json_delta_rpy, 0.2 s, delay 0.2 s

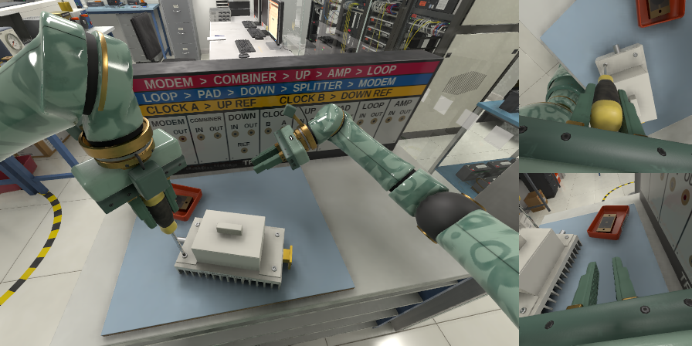R 566 -56 128, -9 88 -46, 100 10 -1, 20. L 376 122 216, 0 0 -100, 67 -74 0, 29. Base. Head -7 44. Camera 161 -10 493, 71 -9 -70, -12 -99 0

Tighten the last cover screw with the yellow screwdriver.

{"left": {"position": {"x": -0.1, "y": 0.1, "z": 1.2}, "rotation": {"roll": 0.0, "pitch": 0.0, "yaw": 20.4}, "grip": 0.00}}
